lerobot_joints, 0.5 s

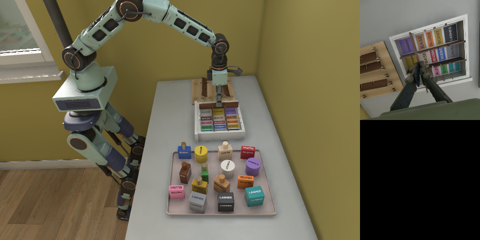R joints 15 51 18 78 -17 54 6, 623 -45 913, 0 1 -100, 0 -100 -1, 3. Torso joints 397. Base. Camera 548 -939 1589, -10 75 -65, 99 4 -10
{"j1.pos": 15.5, "j2.pos": 50.9, "j3.pos": 17.9, "j4.pos": 78.0, "j5.pos": -16.8, "j6.pos": 53.6, "j7.pos": 6.0, "grip.pos": 2, "t1.pos": 397.1, "forward.pos": 0.0, "left.pos": 0.0, "turn_left.pos": 0.0}

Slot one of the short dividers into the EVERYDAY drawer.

{"j1.pos": 15.1, "j2.pos": 50.8, "j3.pos": 17.4, "j4.pos": 78.2, "j5.pos": -17.1, "j6.pos": 53.3, "j7.pos": 6.6, "grip.pos": 0, "t1.pos": 397.0, "forward.pos": -0.2, "left.pos": -0.2, "turn_left.pos": 0.0}
